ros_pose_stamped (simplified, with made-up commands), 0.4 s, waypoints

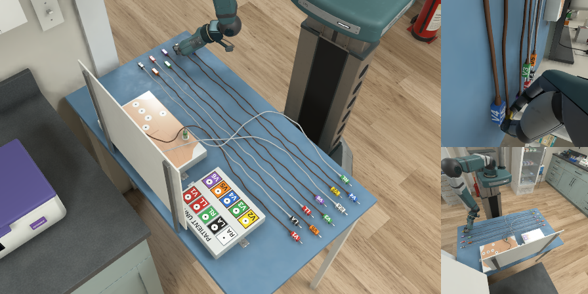R 313 -415 13, -14 -78 -61, 99 -14 -6, 0, tips 15 36 124, 16 58 125, 6 44 68. Base. Camera 1148 493 1199, -42 -36 -83, -66 76 1
pose: {position: {x: 0.3126, y: -0.4147, z: 0.0128}, orientation: {x: 0.668, y: 0.600, z: -0.349, w: 0.268}}
gripper: {position: 0.0001}
thumb: {thumb_x: 0.0151, thumb_y: 0.0360, thumb_z: 0.1237}
index: {index_x: 0.0162, index_y: 0.0583, index_z: 0.1248}
middle: {middle_x: 0.0062, middle_y: 0.0440, middle_z: 0.0683}
base: {forward: 0.0000, left: 0.0000, turn_left: 0.000}

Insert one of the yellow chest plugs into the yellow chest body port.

pose: {position: {x: 0.3135, y: -0.4117, z: 0.0300}, orientation: {x: 0.678, y: 0.597, z: -0.337, w: 0.265}}
gripper: {position: 0.0000}
thumb: {thumb_x: 0.0172, thumb_y: 0.0518, thumb_z: 0.1179}
index: {index_x: 0.0188, index_y: 0.0423, index_z: 0.1187}
middle: {middle_x: 0.0062, middle_y: 0.0440, middle_z: 0.0649}
